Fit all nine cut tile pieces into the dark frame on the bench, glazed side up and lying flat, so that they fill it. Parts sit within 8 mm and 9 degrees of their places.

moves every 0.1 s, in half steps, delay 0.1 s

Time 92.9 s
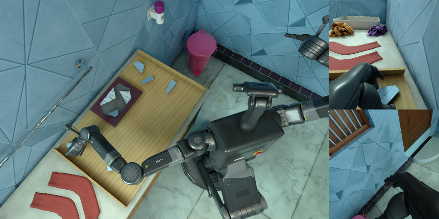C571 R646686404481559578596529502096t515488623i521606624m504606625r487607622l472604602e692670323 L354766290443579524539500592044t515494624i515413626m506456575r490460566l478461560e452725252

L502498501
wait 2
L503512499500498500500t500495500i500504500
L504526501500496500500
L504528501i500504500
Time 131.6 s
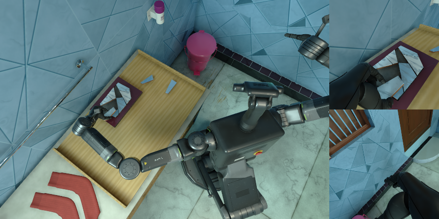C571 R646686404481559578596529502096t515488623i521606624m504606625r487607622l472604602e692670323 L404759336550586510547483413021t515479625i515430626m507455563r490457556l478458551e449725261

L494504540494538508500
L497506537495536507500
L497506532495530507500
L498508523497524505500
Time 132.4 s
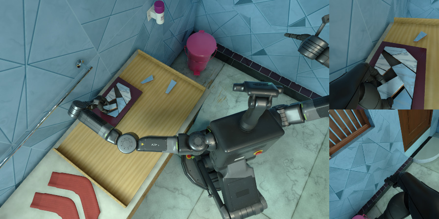C571 R646686405481559578596529502096t515488623i521606624m504606625r487607622l472604602e692669323 L402763347543589487511481403021t515479625i515430626m507455563r490457556l478458551e445727288

hold
hold
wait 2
L502496497
hold
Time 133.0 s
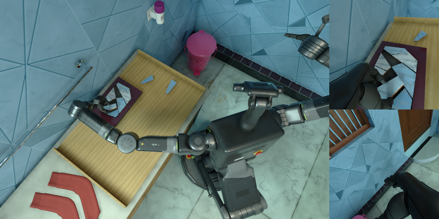C571 R646686405481559578596529501096t515488623i521606624m504606625r487607622l472604602e692669323 L402762347543589486511480403021t515479625i515430626m507455563r490457556l478458551e445727288

hold
hold
L503498499
L502500501501498503500
L502504501501496503500
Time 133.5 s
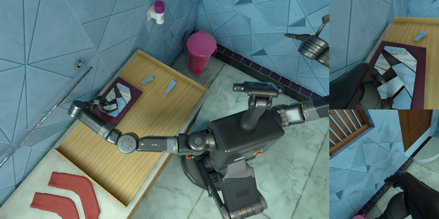C571 R646686405481559578596529501096t515488623i521606624m504606625r487607622l472604602e692669323 L402763347543590487511480403021t515479625i515430626m507455563r490457556l478458551e445727288

L502506501
L501506498
L501506498
L501506498
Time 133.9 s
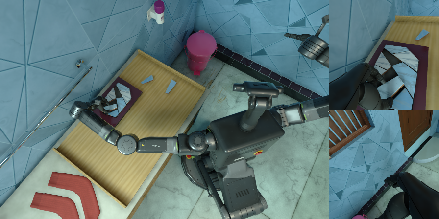C571 R646686405481559578596529502096t515488623i521606624m504606625r487607622l472604602e692669323 L402765347542590487513480403021t515479625i515430626m507455563r490457556l478458551e445728286

L503506499
L503504499
hold
hold
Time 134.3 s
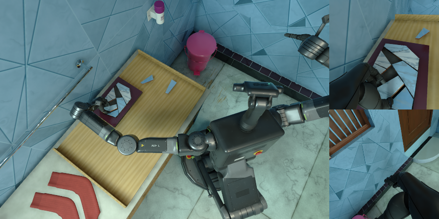C571 R646686405481559578596529502096t515488623i521606624m504606625r487607622l472604602e692669323 L402766347542590487513480403021t515479625i515430626m507455563r490457556l478458551e445728286

L503496499
hold
Lt501489498i502512498
L503498499499500502500t500496499i500504499
L503498499501500503500t500501500i500499500
Lt500501500i500499500
L501494498500500500500t500502500i500498500
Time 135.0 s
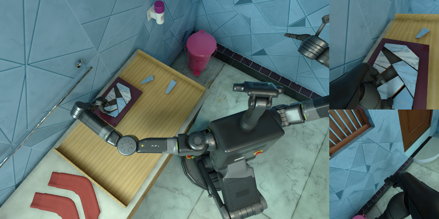C571 R646686405481559578596529502096t515488623i521606624m504606625r487607622l472604602e692669323 L402766347541590488513481403024t515480624i514429626m507455563r490457556l478458551e445728285

L501490498t500503500i500496500m500500501r500501501l500500501
L504482501499500497500t500508500i500491500m500501505r500502504
L515472506501496496500t500506500m500500506r500501503l501502505
L531464512503490492500t500504500m500500506r500501506l500501503
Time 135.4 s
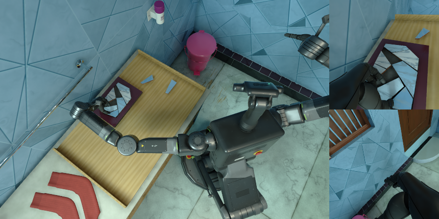C571 R646686405481559578596529502096t515488623i521606624m504606625r487607622l472604602e692669323 L402764347542590487513480403031t515485625i515423626m507456566r490458558l478459552e445728285

L555470519506482487500m500500506l501503504
L578480527510474482500m500501505r500500502l501502503
L592488532512472479500r500500502
L595492534512470479500m500500502r500500502l500500502
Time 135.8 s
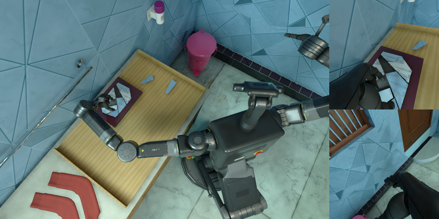C571 R646686405481559578596529501096t515488623i521606624m504606625r487607622l472604602e692669323 L415759352551586498525483405034t515487624i515420626m507456573r490459562l479462557e446727272

L600496535514470480500
L600498535514470483500r500500502
L601500536515470486500l500499501e518490442
L603500537512470489500r500501501e517496451
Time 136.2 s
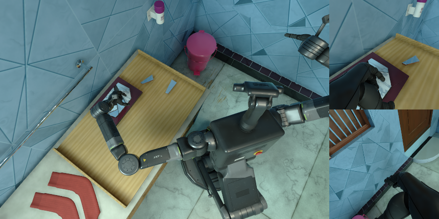C571 R646686404481559578596529501096t515488623i521606624m504606625r487607622l472604602e692669323 L435759359560578517542487410035t515487625i515420626m507456574r490459565l479462559e450724258

L600502538512470494500r500501501
L600502538509470497500
L603506537507472497500
L606504540506472502500
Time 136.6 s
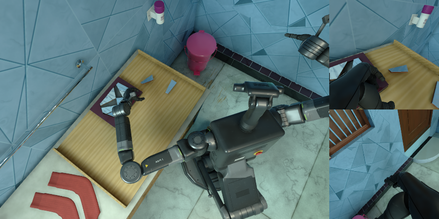C571 R647686404481559578596529501096t515488623i521606624m504606625r487607622l472604602e692669323 L452759367558574533558491419035t515487625i515420626m507456574r490460566l479461559e452724253

L606506540505472503500
L606508540503472507500
L604508540500472507500
L598510541499472509500
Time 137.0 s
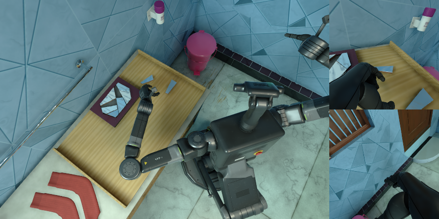C571 R647686404481559578596529501096t515488623i521606624m504606625r487607622l472604602e692669323 L476761376547575546574496433035t515487625i515420626m507456574r490460566l479461559e448726264

L589510537499474509500
L576512531497476508500
L556516522498482506500e499528607
L536518515499488504500
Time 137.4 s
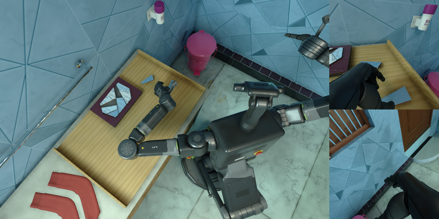C571 R647686405481559578596529501096t515488623i521606624m504606625r487607622l472604602e692669323 L492763382535578552583499445035t515487625i515420626m507456574r490460566l479461559e445733283

L517510507
hold
hold
hold
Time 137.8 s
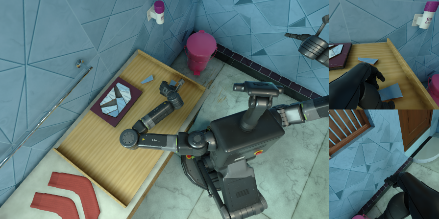C571 R647686405481559578596529501096t515488623i521606624m504606625r487607622l472604602e692669323 L496766385531578554586501450035t515487625i515420626m507456574r490460566l479461559e446735293

hold
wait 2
L498500499499500502500
hold
hold
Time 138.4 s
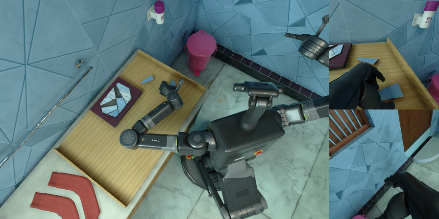C571 R647686405481559578596529501096t515488623i521606624m504606625r487607622l472604602e692669323 L496766384531579553586501449035t515487625i515420626m507456574r490460566l479461559e446735293

hold
L491490496501498498500t500495500i500506500
L475480490502494497500
L452476481505490496500t500495500
L431478474508486496500t500496500i500507500
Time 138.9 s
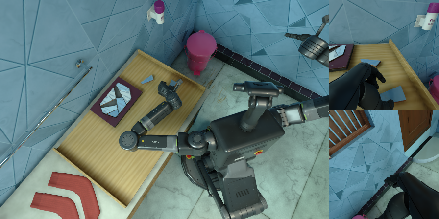C571 R647686405481559578596529501096t515488623i521606624m504606625r487607622l472604602e692669323 L491763383530578556588500453028t515483625i515425626m507456574r490460566l479461559e445733287

L411482467511482495500t500496500i500507500
L401486463512480494500t500496500i500507500
L395488462511478495500t500496500i500507500
L394490463509478497500t500495500i501507500
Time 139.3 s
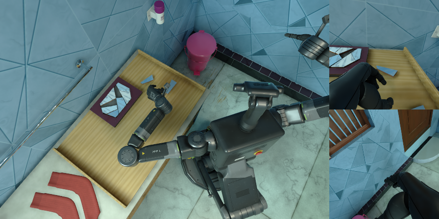C571 R647686405481559578596529502096t515488623i521606624m504606625r487607622l472604602e692670323 L474761377526573564593500463020t515479625i515432626m507456574r490460566l479461559e446729271

L392492462506478499500t500495500i501507500
L394496463503478499500t500495500i501507500
L393496465500476500500t500495500i501507500e519486452
L395498466497476501500t500495500i501507500e514496469
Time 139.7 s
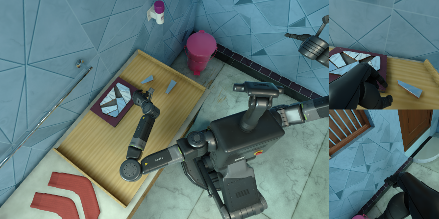C571 R647686404481559578596529502096t515488623i521606624m504606625r487607622l472604602e692670323 L452759370516570570598500478011t515474625i516440626m507456574r490460566l479461559e451723255

L395496466494478501500t500494500i501507500e512494479
L395498466489478502500t499494500i500506499e506494487
L396500467486478503500t500494500
L393500468484478501500t500494500
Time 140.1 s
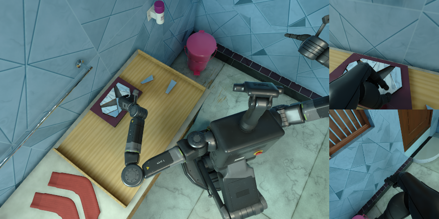C571 R647686404481559578596529502096t515488623i521606624m504606625r487607622l472604602e692669323 L427759362503574567600500496000t515466625i517451625m507456574r490460566l479461559e454721250

L395504466481478499500t500494499
L400506469480478498500t500494500
L406508471478478500500t500494500
L418512477481482499500
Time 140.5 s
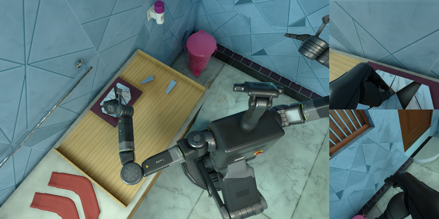C571 R647686404481559578596529502096t515488623i521606624m504606625r487607622l472604602e692669323 L408761355496582557600499509000t515462625i517450625m507456574r490460566l479461559e452722252

L441514483487486501500t500497499i500501500
L462516488492492502500t500497498i500502499m500500499r500500499
L483508493494496501500t501496498i501503499l500500499
L496502499t501495498i501505498m500500497r500500498l500500498
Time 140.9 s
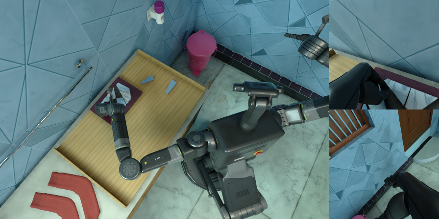C571 R646686404481559578596529502096t515488623i521606624m504606625r487607622l472604602e692669323 L396765352492587549599500517000t515461625i517449625m507456574r490460565l479461559e450723257

Lm500500497r500500497l501500497
Lm500500497
Lm500500497r500499498l500499498
Lr500499498
Ll500499499
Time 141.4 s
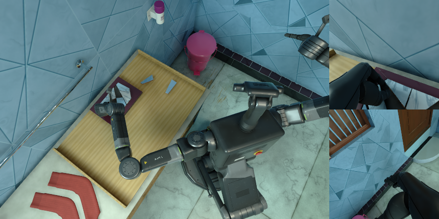C571 R646686404481559578596529502096t515488623i521606624m504606625r487607622l472604602e692669323 L396765352492587549598500517000t515460624i517449625m507456569r490460562l479460556e450723258

L503494499
hold
Li501504499
hold
L502498501
Lt500496499
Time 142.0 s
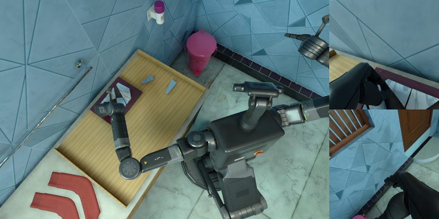C571 R646686404481559578596529502096t515488623i521606624m504606625r487607622l472604602e692669323 L396764352491587549598500518000t515460624i517449626m507456569r490459561l479460555e450723257

L502500501
L502504501
L502510501502500501500
L502510501
L502510501t500496498
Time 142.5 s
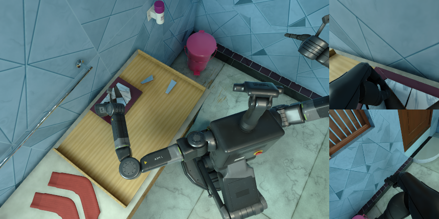C571 R646686404481559578596529502096t515488623i521606624m504606625r487607622l472604602e692669323 L396766352491587549598500518000t515461625i517449625m507456569r490459561l479460555e450723258

L502506501i500503499
L503504499
L502500497
L503498495t501497499
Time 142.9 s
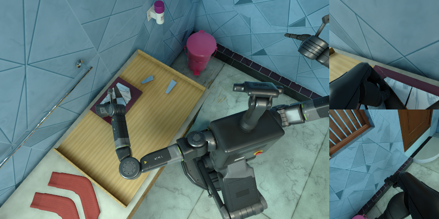C571 R646686404481559578596529502096t515488623i521606624m504606625r487607622l472604602e692669323 L396768352491586550598500518000t515460624i517449625m507456569r490459561l479460555e450723257

L502498494
L502498494
L503498492
hold
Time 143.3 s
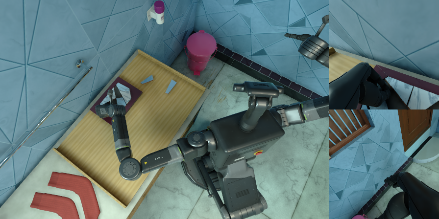C571 R646686404481559578596529502096t515488623i521606624m504606625r487607622l472604602e692669323 L396768351491586550598500518000t515461624i517449625m507456569r490459561l479460555e451723256

L502498497
hold
Lt500497499
hold
hold
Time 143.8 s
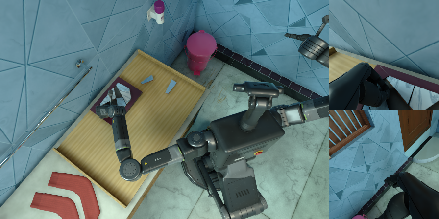C571 R647686404481559578596529502096t515488623i521606624m504606625r487607622l472604602e692669323 L396768350491586550598500517000t515461624i517449625m507456569r490459561l479460555e451723256

L501498498
L502498497
hold
hold
hold
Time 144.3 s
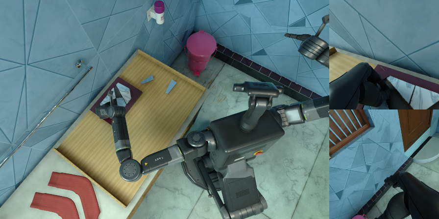C571 R647686404481559578596529502096t515488623i521606624m504606625r487607622l472604602e692669323 L396768350491586550598500518000t515461624i517449625m507456569r490459561l479460555e451722255

L501490503
L501480506t500504500i500494501m500500501r500500501l500501501
L500468510t499518501i498478502m500501504r500500502l500501503
L504460512t500527500i499473501m500500505r500501503l500501504
L521462515504502501500i499475499r500501503l500501503
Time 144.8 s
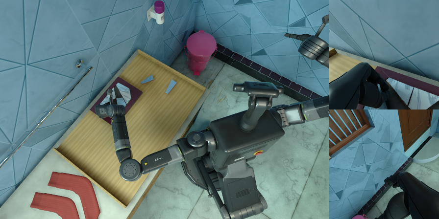C571 R646686404481559578596529502096t515488623i521606624m504606625r487607622l472604602e692669323 L396764351491587549598500518008t515470625i516437627m507457571r490459563l479461557e451723256

L544470518510506502500i499486498r500500502
L570480522516512501500t500504500r500500502
L587486526518514503500e511496474
L599492529519516501500e510498478
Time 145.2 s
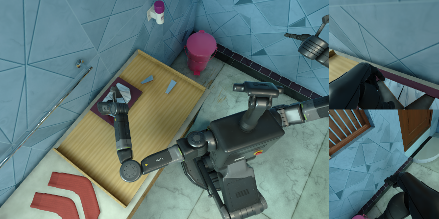C571 R646686404481559578596529501096t515488623i521606624m504606625r487607622l472604602e692669323 L404758354492583555599500514036t515488624i515419625m507456574r491460565l478461559e452722254

L602494532519518501500i500501500e508502481
L604498533517518500500t500499500e505498489
L605498534517518500500e501500498
L604502533513518499500
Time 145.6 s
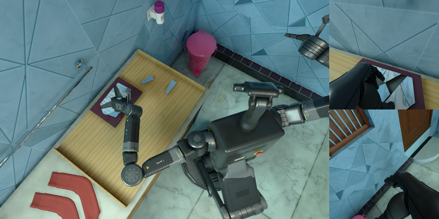C571 R647686404481559578596529501096t515488623i521606624m504606625r487607622l472604602e692670323 L427757362500574567600500501035t515488624i515419625m507456574r491460566l478461559e453722251

L604502536510518500500
L604506536506518499500
L601504536504516498500
L601504536501516498500
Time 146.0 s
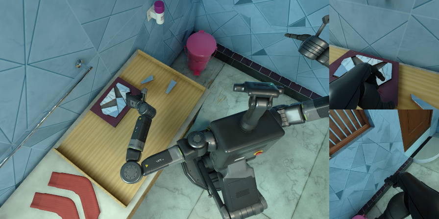C571 R647686404481559578596529501096t515488623i521606624m504606625r487607622l472604602e692669323 L446758368507570571599500490035t515487624i515419625m507456574r491460566l478461559e451723254

L601506536497518501500
L603506537494518501500
L601508536492518502500
L601510536491518503500
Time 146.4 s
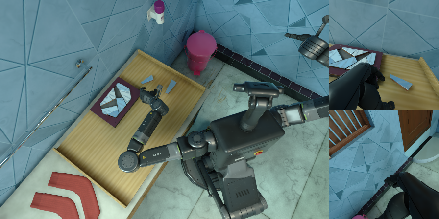C571 R647686404481559578596529501096t515488623i521606624m504606625r487607622l472604602e692669323 L470759376517571568597500477035t515487624i515419625m507456574r491460566l478461559e446729272

L600512535491516503500e491530611
L591514534489514502500e499524611
L580514529488514504500
L557516520491510503500
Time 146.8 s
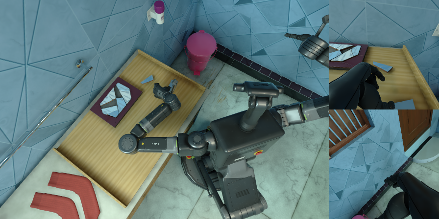C571 R647686405481559578596529501096t515488623i521606624m504606625r487607622l472604602e692670323 L489762383522576561594499466035t515487624i515419625m507456574r491460566l478461559e446735294

L538516512496506502500
L518510505
L507504500500502500500
hold
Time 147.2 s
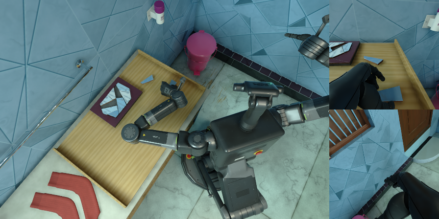C571 R647686405481559578596529501096t515488623i521606624m504606625r487607622l472604602e692670323 L496765385523579557593500463035t515487624i515419625m507456574r491460566l478461559e447737301

hold
hold
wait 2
L498500499
hold
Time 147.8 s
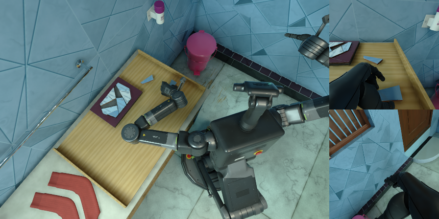C571 R647686405481559578596529501096t515488623i521606624m504606625r487607622l472604602e692670323 L496766385524579557593500462035t515487624i515419625m507456574r491460566l478461559e447737300

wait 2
L498500499t500499500i500502500
L499506497t501494500i501507500m500501499r500500499l501499499
L499510497499500502500t500499500i500502500m500500501r499500500l501500500
L502510497t500493499i500506499m500500499r500500499l500500499
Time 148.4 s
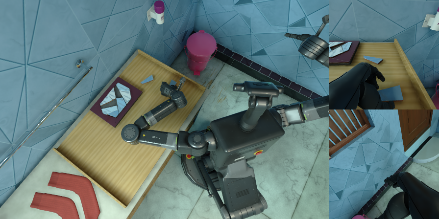C571 R647686405481559578596529501096t515488623i521606624m504606625r487607622l472604602e692670323 L496766385524579557593500462032t515486624i515421625m507456574r491460566l479461559e447737299

L501510498t500501500i500498500m500500501r500500501l500500501
L501510498
L500510500
L500508500
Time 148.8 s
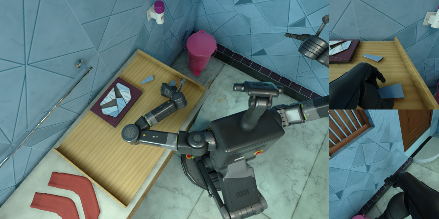C571 R647686405481559578596529501096t515488623i521606624m504606625r487607622l472604602e692670323 L496769384523579557593500462029t515484624i515423625m507456574r490460566l479461559e447738299

L500506500
L501506498
L501506498
L501504498
